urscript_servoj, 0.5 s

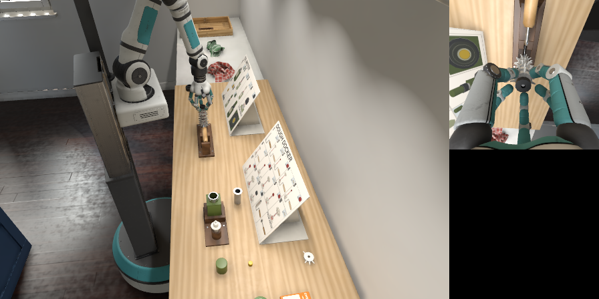R joints -22 23 140 0 17 -96, 368 127 160, 0 0 -100, -48 88 0, 42, tips 0 -29 146, 28 -9 147, 17 24 146, -17 23 146, -28 -9 146. Torso joints 872. Base. Camera 41 -1176 1059, 24 70 -67, 94 -34 -2
servoj([-0.3908, 0.4090, 2.4365, -0.0051, 0.2952, -1.6750])
rq_move(187)
set_thumb([0.000, -0.029, 0.146])
set_index([0.028, -0.009, 0.147])
set_middle([0.017, 0.024, 0.146])
set_ring([-0.017, 0.023, 0.146])
set_little([-0.028, -0.009, 0.146])
set_torso([0.872])
set_base([0.000, 0.000, 0.0000])

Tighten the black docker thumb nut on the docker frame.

servoj([-0.3855, 0.4074, 2.4372, 0.0129, 0.2942, -2.7363])
rq_move(201)
set_thumb([0.000, -0.023, 0.146])
set_index([0.022, -0.007, 0.146])
set_middle([0.014, 0.019, 0.146])
set_ring([-0.013, 0.018, 0.146])
set_little([-0.023, -0.007, 0.146])
set_base([0.000, 0.000, 0.0001])
